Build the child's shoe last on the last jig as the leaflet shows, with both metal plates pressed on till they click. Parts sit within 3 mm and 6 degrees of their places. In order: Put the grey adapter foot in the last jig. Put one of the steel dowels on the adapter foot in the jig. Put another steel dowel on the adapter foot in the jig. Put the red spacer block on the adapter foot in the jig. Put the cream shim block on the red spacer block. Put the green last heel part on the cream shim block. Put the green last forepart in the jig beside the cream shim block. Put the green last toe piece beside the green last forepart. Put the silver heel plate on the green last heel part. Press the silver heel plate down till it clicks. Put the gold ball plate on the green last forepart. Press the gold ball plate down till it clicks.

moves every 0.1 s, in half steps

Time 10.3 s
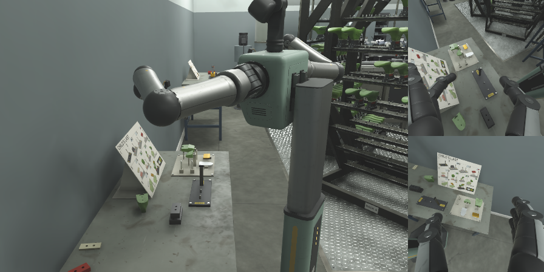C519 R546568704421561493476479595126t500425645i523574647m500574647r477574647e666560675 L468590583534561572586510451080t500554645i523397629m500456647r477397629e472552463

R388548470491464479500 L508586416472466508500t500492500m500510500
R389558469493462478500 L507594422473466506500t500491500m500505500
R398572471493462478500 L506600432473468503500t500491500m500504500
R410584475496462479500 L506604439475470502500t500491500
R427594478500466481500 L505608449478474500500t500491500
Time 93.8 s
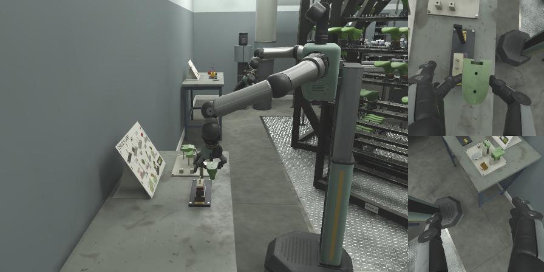C519 R566611794469579446413500549126t500425645i523574647m500574647r477574647e665547838 L507650590503588548600500494042t500531645i523421645m500471646r477422645e573558573

hold
hold
L503496501
L503496501
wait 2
L490496509
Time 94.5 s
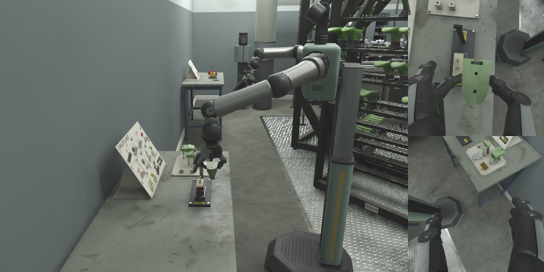C519 R566611794469579446413500549126t500425645i523574647m500574647r477574647e665547838 L507650590503588548600500494042t500531645i523421645m500471646r477422645e573558573

L476496518
L459498530501500502500
L449502537499500504500
L454506535499500504500
L466512525499498504500
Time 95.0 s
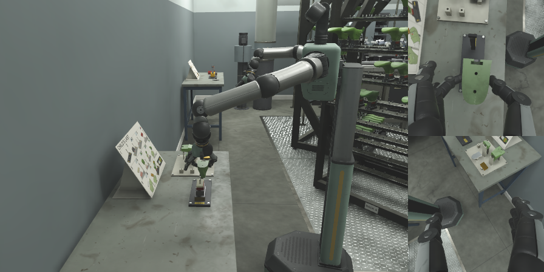C519 R566612794469579446413500549126t500425645i523574647m500574647r477574647e665547838 L496651598501588548600502495042t500531645i523421645m500471646r477422645e563560584

L483514514
L497512505
hold
L504500501
hold
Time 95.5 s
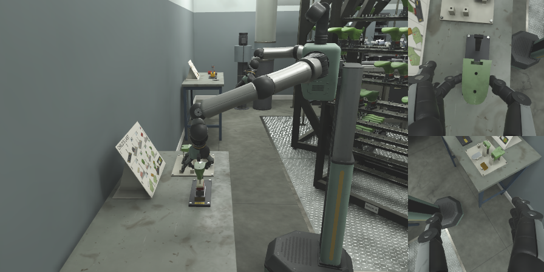C519 R566611794469579446413500549126t500425645i523574647m500574647r477574647e665547838 L493654599499588548600503495042t500531645i523421645m500471646r477422645e561562587

hold
hold
hold
hold
L506496500
hold
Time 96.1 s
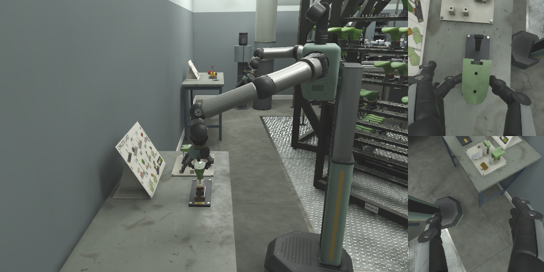C519 R566611794469579446413500549126t500425645i523574647m500574647r477574647e665547838 L493654599499588548600503495042t500531645i523421645m500471646r477422645e561562587

hold
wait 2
L503498503501502502500
L503500503
L505502503501500502500
L506502500
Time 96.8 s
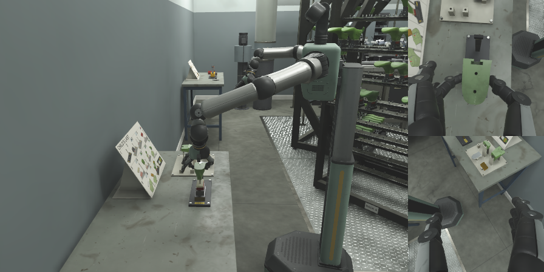C519 R566611794469579446413500549126t500425645i523574647m500574647r477574647e665547838 L493654600499587548600504495042t500531645i523421645m500471646r477422645e562563586

L506502498
L503504501
L503506503
L504506501
L504506501
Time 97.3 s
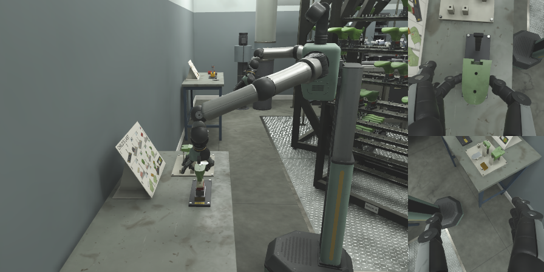C519 R566611794469579446413500549126t500425645i523574647m500574647r477574647e665547838 L493656600499587549600504495042t500531645i523421645m500471646r477422645e562564587

L504506501
L504506501500498500500
L504506501
L505506503
L505506503
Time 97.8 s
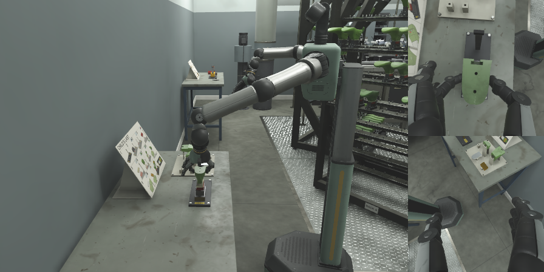C519 R566611794469579446413500549126t500425645i523574647m500574647r477574647e665547838 L493659600498587549600504496042t500531645i523421645m500471646r477422645e561565588

L504506501
L504504501
L503500501
hold
hold
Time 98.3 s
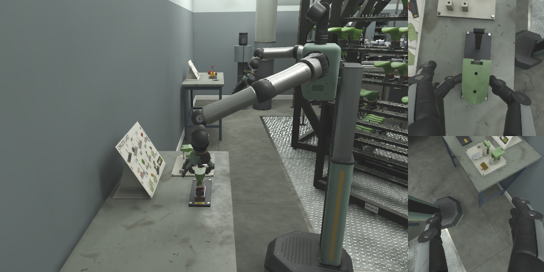C519 R566611794469579446413500549126t500425645i523574647m500574647r477574647e665547838 L493660600499587549600504496042t500531644i523421645m500471646r477422645e561566589

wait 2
Lt500478493i500501500m500533488
Lt500484498i500502500m500528493r500501500
Lt500504505i500503501m500503503r500502501
L504500501t500529505i500503501m500477504r500503501
Lt500542500i500503501m500463502
Lt500538497m500466499r500502501
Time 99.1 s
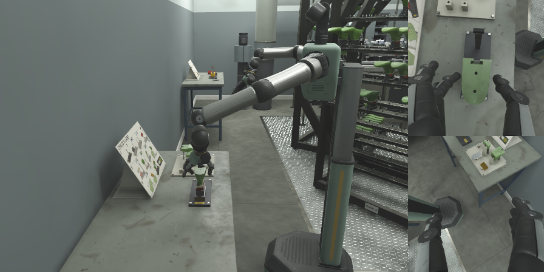C519 R566611794469579446413500549126t500425645i523574647m500574647r477574647e665547838 L494661600499587549600504496079t500551650i523424646m500454651r477425646e561566589

Lm500477496
Lt500512496m500485496
hold
L504494501t500501498i500503500m500498498r500503500
L503484501t500496499i500506500m500506499r500506500
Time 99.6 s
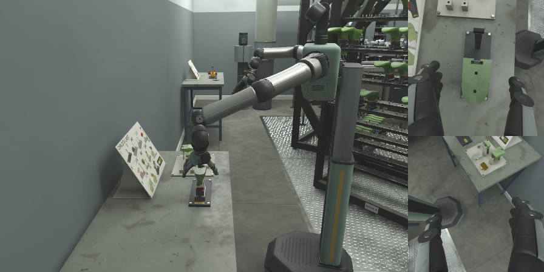C519 R566611794469579446413500549126t500425645i523574647m500574647r477574647e665547838 L494660600499587549600504496126t500574646i523426646m500427647r477426646e561566588

L503474503500498500500t500493499i500509500m500510499r500509500
L503468516502490499500t500491500i500510500m500510500r500510500
L502466533506480500500t500490500i500511500m500510500r500510500
L496474566511468501500t500491500i500511500m500511500r500511500e552498444
L489484598513458502500t500493500i500511500m500510500r500511500e553506450
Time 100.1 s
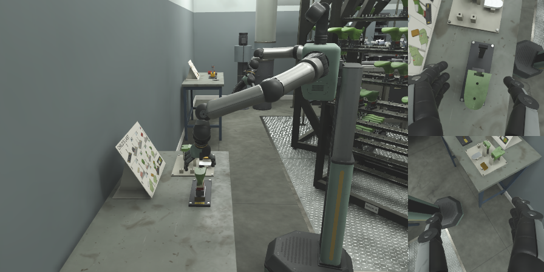C519 R566611794469579446413500549126t500425645i523574647m500574647r477574647e665547838 L492653608491585551599504511101t500562645i523442646m500443647r477441647e570564577

L485488618513454502500t500494499i500505500m500505500r500505500
L483492625511456503500t500493499i500505500m500503500r500505500
L482496629509456503500t500498500i500501500m500501500r500501500
L481498627508456504500t500497501i500506500m500506500r500506500
L485500624505458503500t500501500i500501500m500501500r500501500
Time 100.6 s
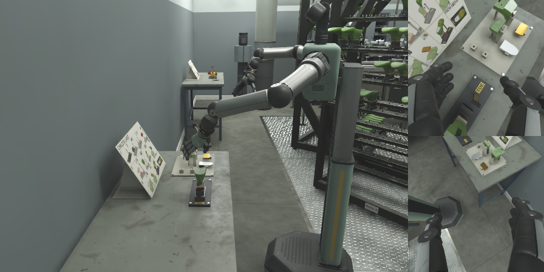C519 R566611794469579446413500549126t500425645i523574647m500574647r477574647e665547838 L487651641468580550586503551089t500556645i523449646m500450647r477449647e575569574

L485502624502460499500t500497500r500501500e462532547
L483502627499460498500t500495500i500501500m500501500r500502500e450534566
L483502627497460497500t500497500i500499500m500499500r500499500e449552583
L486504609495464497500e466582592
L488504590494470495500e486600601
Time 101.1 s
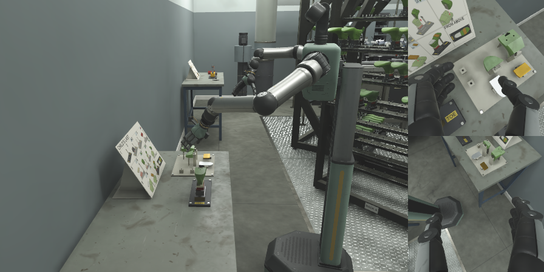C519 R566612794469579446413500549126t500425645i523574647m500574647r477574647e665547838 L482652672455581537564501576084t500553645i523450646m500451647r477451647e565583592

L491506578496472493500e494596613
L488508588495468491500e494586640
L484510603494464489500e489566665
L485514614493460485500e488536676
L484516616493458483500e489508679
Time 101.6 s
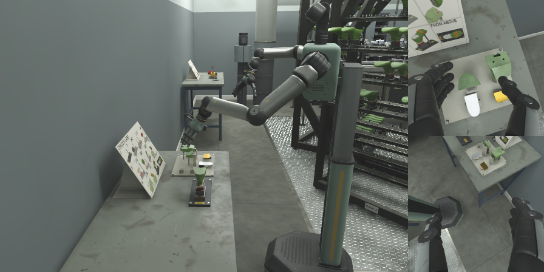C519 R566611794469579446413500549126t500425645i523574647m500574647r477574647e665547838 L477655700455588517534500594085t500553645i523450646m500450647r477449647e563603631

L486520597493462483500e495488650
L491520572495468485500e497474618
L495518544497476490500e496472581
L497514518498484494500e498478547
L498508501499490498500e497486524
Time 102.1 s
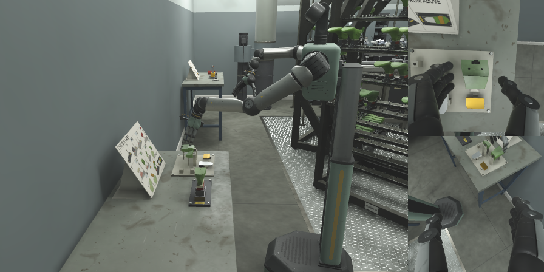C519 R566612794469579446413500549126t500425645i523574647m500574647r477574647e665547838 L474661718465594502507500600085t500553645i523450646m500450647r477449647e562599659

L499500498
hold
hold
hold
hold
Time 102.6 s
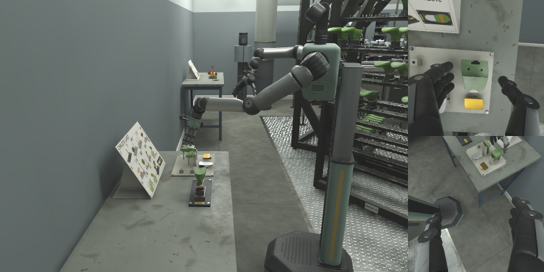C519 R566612794469579446413500549126t500425645i523574647m500574647r477574647e665547838 L474661719465593502506500600085t500553645i523450646m500450647r477449647e562598660

L503498495
L502498493
L500498494
hold
hold
L503498497
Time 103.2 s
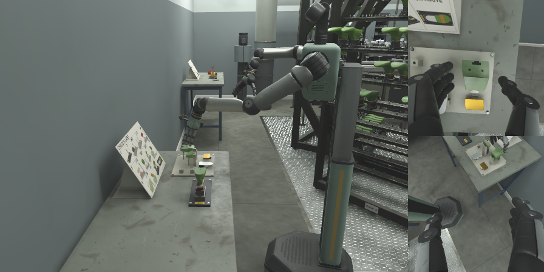C519 R566612794469579446413500549126t500425645i523574647m500574647r477574647e665547838 L474661718464593502506500600085t500553645i523450646m500450647r477449647e562598660

L503500497
L500512494
L498526494e504500511
L499538496e509504516
L501542497e507502517
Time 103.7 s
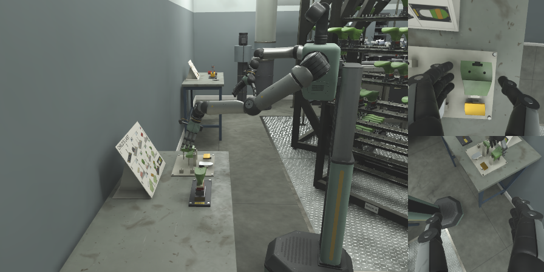C519 R566612794469579446413500549126t500425645i523574647m500574647r477574647e665547838 L473668718465594502506500600085t500553645i523450646m500450647r477449647e563599661

L503530497501498502500e502498514
L503518497
L503506497
L503500495
hold
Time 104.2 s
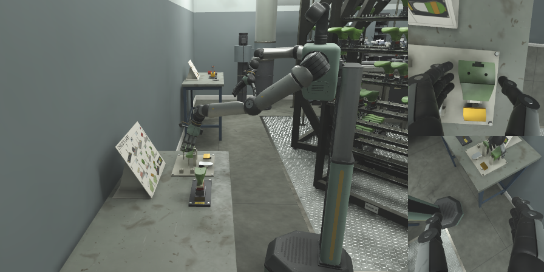C519 R566611794469579446413500549126t500425645i523574647m500574647r477574647e665547838 L473672718464593501505500600085t500553645i523450646m500450647r477449647e564600662

hold
L504500499t500498500i500502500m500502500r500502500
L504502499t500495500i500506500m500505500r500505500
Lt500491500i500509500m500508500r500509500
Lt500489500i500511500m500511500r500511500
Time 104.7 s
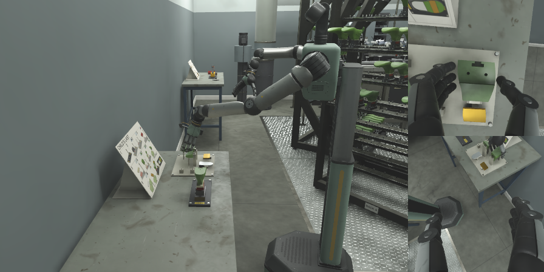C519 R566612794469579446413500549126t500425645i523574647m500574647r477574647e665547838 L473673718464593501505500600074t500548645i523456646m500455647r477455647e564600663

Li500512500m500512500r500512500
Lt500493499i500506500m500510500r500510500
Lt500506500i500499500m500505500r500505500
Lt500500499i500501500m500500499r500499500
Lt500489499i500506499m500505499r500503499
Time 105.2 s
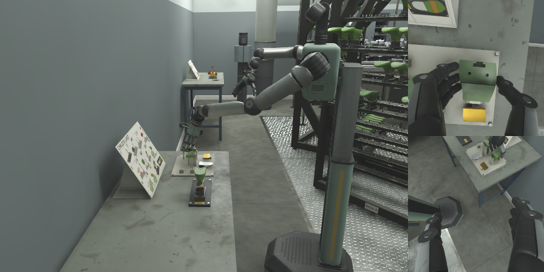C519 R566612794469579446413500549126t500425645i523574647m500574647r477574647e665547838 L473673718464593501505500600064t500545645i523460647m500464646r477465647e564600663

Lt500477496i500512498m500510498r500509498
Lt500471494i500515498m500515498r500513498
Li500516498m500516497
Lt500472494i500519498m500518497r500514498
hold
Li500518497
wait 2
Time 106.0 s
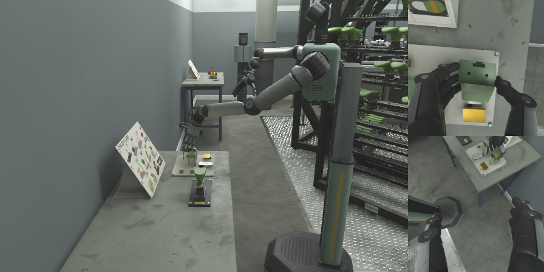C519 R566612794469579446413500549126t500425645i523574647m500574647r477574647e665547838 L473673718464593501505500600059t500541644i523462647m500465646r477467646e564600663

L505484496
L503470497
L501452496501504502500e505508496
L498438492502508506500e506514486
L493430477502518514500
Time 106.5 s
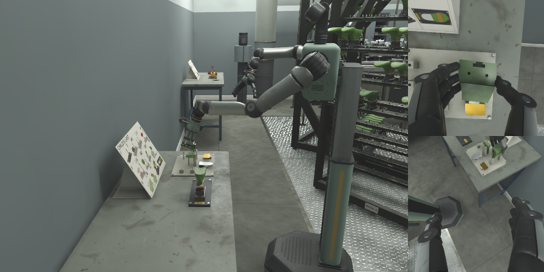C519 R566611794469579446413500549126t500425645i523574647m500574647r477574647e665547838 L473666718463593502507500600059t500541645i523462647m500465646r477467647e565603659

L492428454503530524500
L499436429507538529500
L505444408511544530500
L510450392513548527500e542536388
L514456384512548524500e535518392
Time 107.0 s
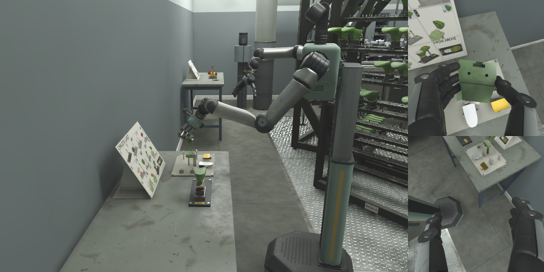C519 R566611794469579446413500549126t500425645i523574647m500574647r477574647e665547838 L472648701445581523539500592059t500541645i523462647m500465647r477467647e575616633

L518464377512550517500e523502400
L520468370510552512500e507478395
L522470369508552504500e489454397
L524472369501552497500e472424391
L526476370494552494500e461394391
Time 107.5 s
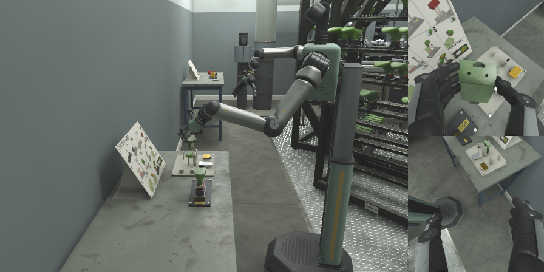C519 R566612794469579446413500549126t500425645i523574647m500574647r477574647e665547838 L477639668454571553577501564059t500541645i523462647m500465647r477467647e577608603

L529478371488550489500e455376405
L527482393486542490500e459388437
L523486413484534490500e465406467
L523490426483530493500e466412479
L524492430481530493500e471408482
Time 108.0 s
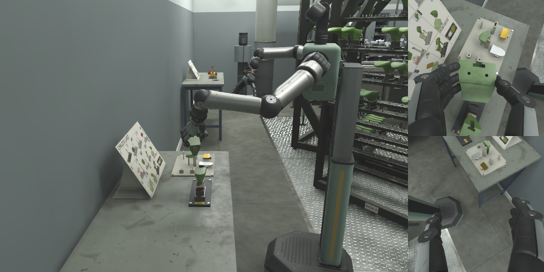C519 R566611794469579446413500549126t500425645i523574647m500574647r477574647e665547838 L485636638485582555597501526059t500541645i523462647m500465647r477467647e568580586

L526494429477530495500e474414489
L527494433478528496500e475424495
L531498444478528496500e484440501
L530504455479526498500e488454502
L523512474483518499500e493476504
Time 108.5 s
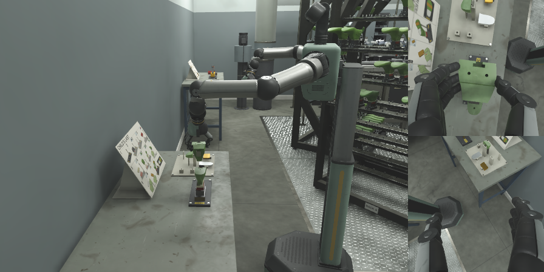C519 R566611794469579446413500549126t500425645i523574647m500574647r477574647e665547838 L492636621500592540600500499059t500541645i523462647m500465647r477467647e564561583

L515514489491508499500e494492506
L508510498e496500508
Le494498506
hold
L504496501
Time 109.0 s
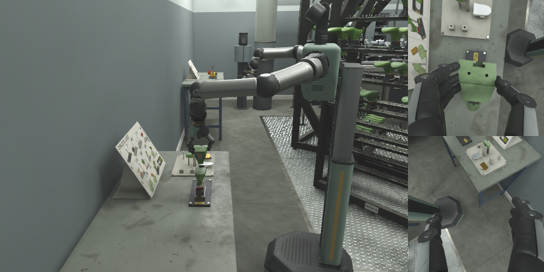C519 R566612794469579446413500549126t500425645i523574647m500574647r477574647e665547838 L494638619502593536600500495059t500541645i523462647m500465647r477467647e564560583

hold
hold
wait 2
L503498501
L501500504
hold
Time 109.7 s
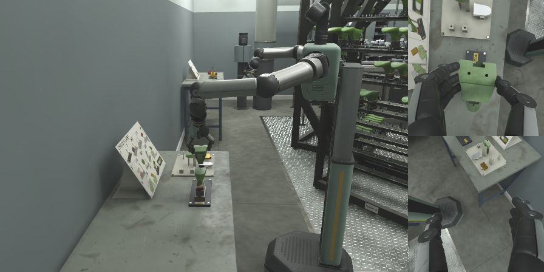C519 R566611794469579446413500549126t500425645i523574647m500574647r477574647e665547838 L494639620502593536600500496059t500541645i523462647m500465647r477467647e564560583

hold
hold
L505508503499496504500
L508524504497492505500e515506487
L509538501499494504500e506508492
L504542501501498502500e497512505
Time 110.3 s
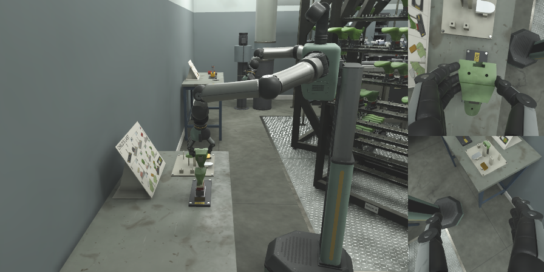C519 R566611794469579446413500549126t500425645i523574647m500574647r477574647e665547838 L494643620499594535600502499059t500541645i523462647m500465647r477467647e566561580

L502534499
L502520499
L503508501
hold
hold
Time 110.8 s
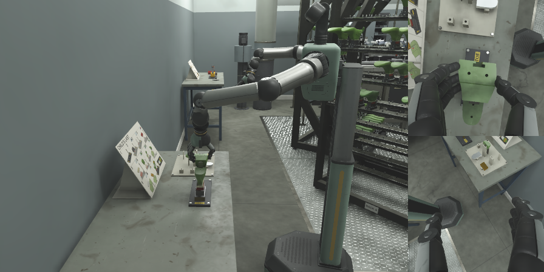C519 R566611794469579446413500549126t500425645i523574647m500574647r477574647e665547838 L494650620498594535600502499059t500541645i523462647m500465647r477467647e566563581

L504496499
hold
L503498497
L503500495
L503502497501500502500
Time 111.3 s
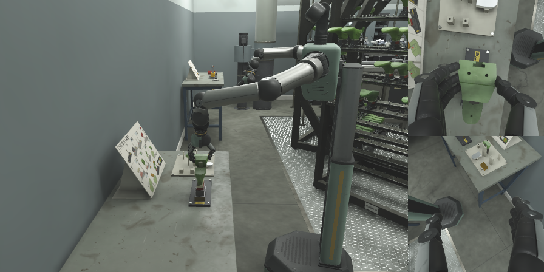C519 R566611794469579446413500549126t500425645i523574647m500574647r477574647e665547838 L494650620498594535600502499059t500541645i523462647m500465647r477467647e566563581

L502502499
L504502499
L504504499
L502504499
L502504499
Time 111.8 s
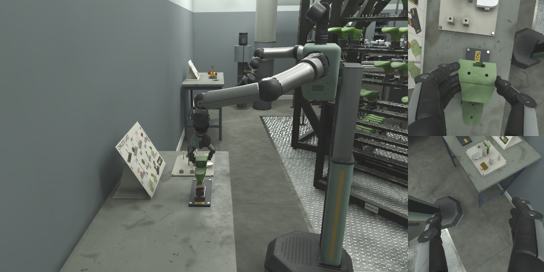C519 R566611794469579446413500549126t500425645i523574647m500574647r477574647e665547838 L494651620497593536600503499059t500541644i523462647m500465646r477467646e566564581

L504498499
hold
hold
L502498499
hold
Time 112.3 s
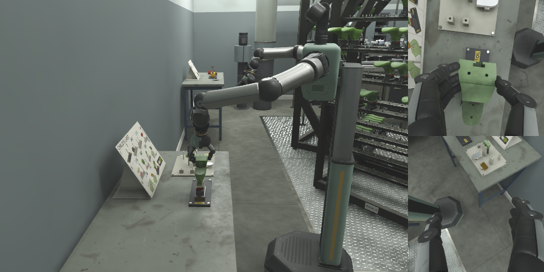C519 R566611794469579446413500549126t500425645i523574647m500574647r477574647e665547838 L494651620498593535600503499059t500541644i523462647m500465646r477467646e566563581

hold
L504498499
L503496497503502501500
hold
L503500497
L504502499502500499500
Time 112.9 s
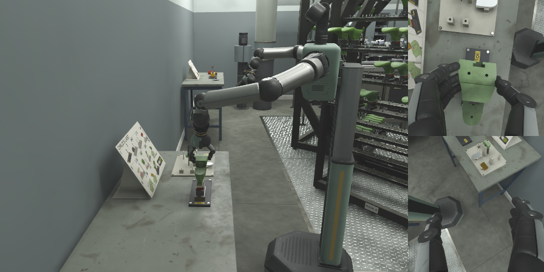C519 R566611794469579446413500549126t500425645i523574647m500574647r477574647e665547838 L494651619497593536600503499059t500541644i523462647m500465646r477467646e567563581

L504504499
hold
L503506497
L503508497
L503498497
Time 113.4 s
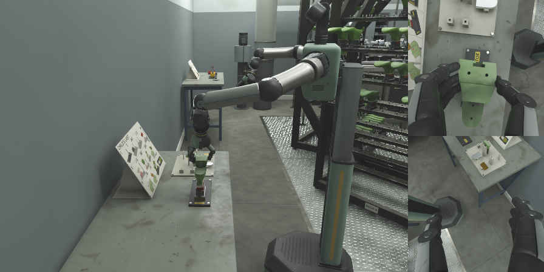C519 R566611794469579446413500549126t500425645i523574647m500574647r477574647e665547838 L494651620498593537600503498058t500541644i523462647m500465646r477468646e566564581

hold
hold
hold
hold
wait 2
L503498495
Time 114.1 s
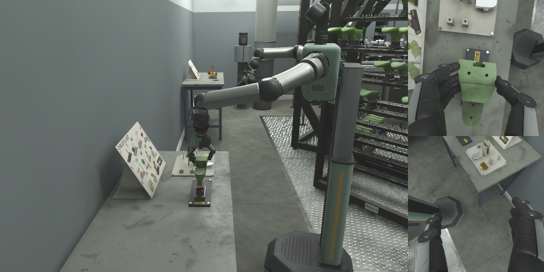C519 R566611794469579446413500549126t500425645i523574647m500574647r477574647e665547838 L494651619498593537600503499058t500541644i523462647m500465646r477467646e567564581

L503496495503502501500
L503498495
L501502497
L501504497
L503506497
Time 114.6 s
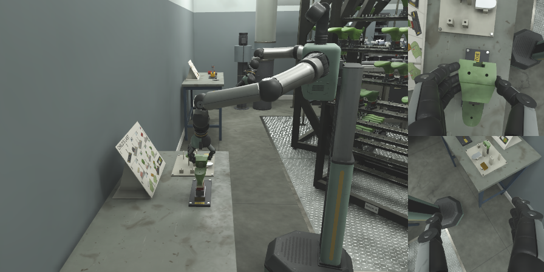C519 R566611794469579446413500549126t500425645i523574647m500574647r477574647e665547838 L494651619498592538600503498058t500541644i523462647m500465646r477468646e567564581

L503506497
L501498497
hold
hold
hold
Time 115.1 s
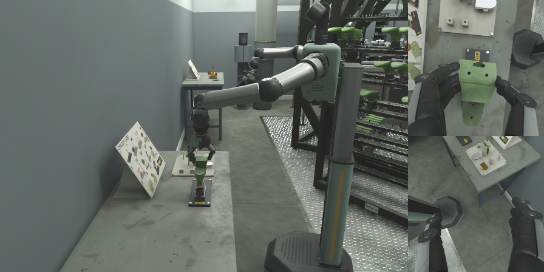C519 R566611794469579446413500549126t500425645i523574647m500574647r477574647e665547838 L494651619498592538600503498058t500541644i523462647m500465646r477468646e567564581

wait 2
L503498497
hold
L503498497502502499500
L503500497r500514496
L502504499
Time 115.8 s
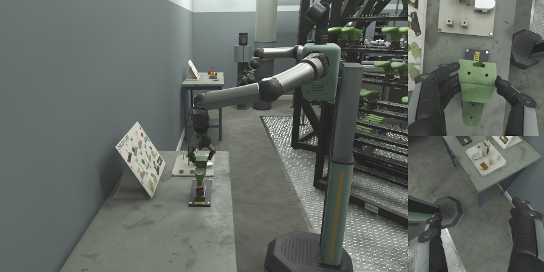C519 R566611794469579446413500549126t500425645i523574647m500574647r477574647e665547838 L495650619499592539600503497058t500541644i523462647m500465646r477468646e567564581

hold
L503506497
hold
L501498497
hold
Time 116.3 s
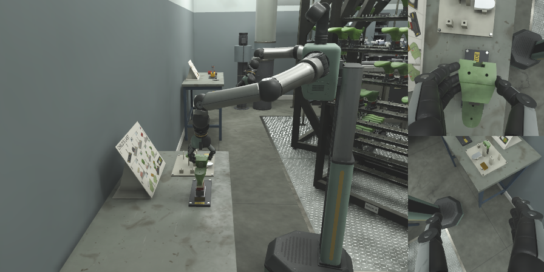C519 R566611794469579446413500549126t500425645i523574647m500574647r477574647e665547838 L495651619499592539600503497058t500541644i523462647m500465646r477468646e566564581

L501500497
L503500497
hold
hold
hold
hold
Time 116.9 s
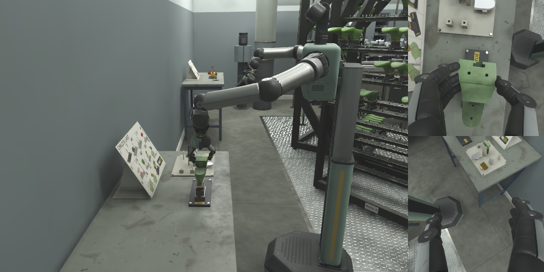C519 R566611794469579446413500549126t500425645i523574647m500574647r477574647e665547838 L495651619499592539600503497058t500541644i523462647m500465646r477468646e566564581

L503502497
hold
hold
L502500499
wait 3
L501498497
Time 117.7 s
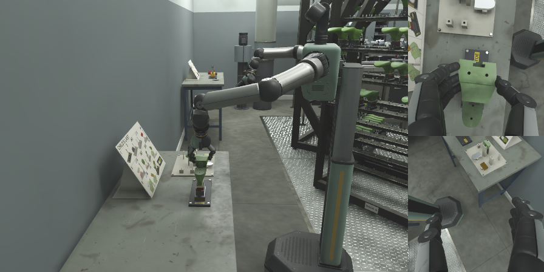C519 R566611794469579446413500549126t500425645i523574647m500574647r477574647e665547838 L495651619499592539600503497058t500541644i523462647m500465646r477468646e566564581

L502498499
hold
L502500499
L502502499
hold
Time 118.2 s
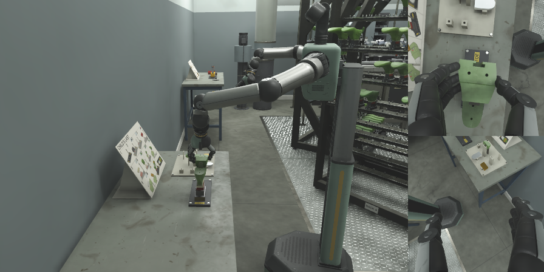C519 R566611794469579446413500549126t500425645i523574647m500574647r477574647e665547838 L495651619499592539600503497058t500541644i523462647m500465646r477468646e566564581

L504498499
hold
L504500499500500500500
hold
L504502499
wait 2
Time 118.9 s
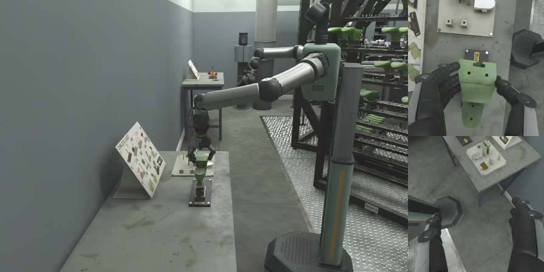C519 R566611794469579446413500549126t500425645i523574647m500574647r477574647e665547838 L495651619499592539600503497058t500541644i523462647m500465646r477468646e567564581

L503498495
hold
L501502497
L502502499
L504502499
